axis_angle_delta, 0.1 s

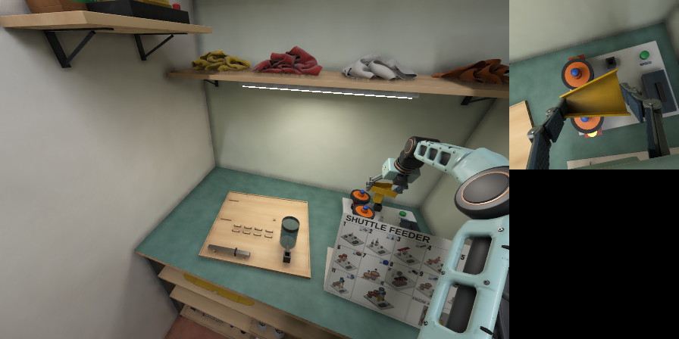R 771 -145 230, 40 1 -92, 2 -100 0, 91. Base. Camera 3 165 755, 78 28 -56, 33 -94 0

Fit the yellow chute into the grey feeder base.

position: 1.2 -4.0 -3.1; rotation: -0.14 -0.73 -0.67 0.6; gripper: 8.1
base: 0.0 0.0 0.0
